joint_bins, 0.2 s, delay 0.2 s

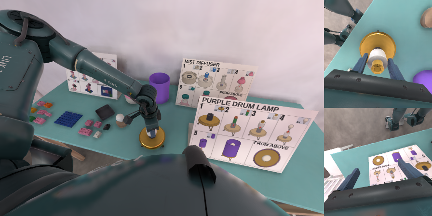R joints 44 94 -15 129 -68 111 -139, 273 -370 355, 0 0 -100, 0 100 0, 110. L joints 106 33 -129 121 -94 57 -154, 354 134 117, 0 0 -100, 86 51 0, 55. Torso joints 428. Base. Head 14 49. Camera 105 19 574, 64 16 -75, 25 -97 0

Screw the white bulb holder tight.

128 128 128 128 128 128 128 255 127 129 129 128 127 129 153 135 128 128 128 128 128 128
